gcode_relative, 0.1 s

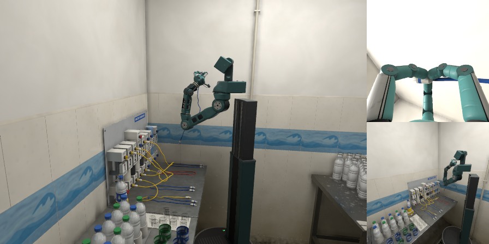R 127 -325 869, -46 -73 50, 60 -68 -43, 9, tips 0 -9 133, 8 4 133, -17 10 138. Base. Camera 712 1593 849, -21 -96 -20, -98 21 1

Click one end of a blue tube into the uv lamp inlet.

G91 G1 X0.0 Y0.0 Z0.0 A0.0 B0.0 C0.0 S0.0
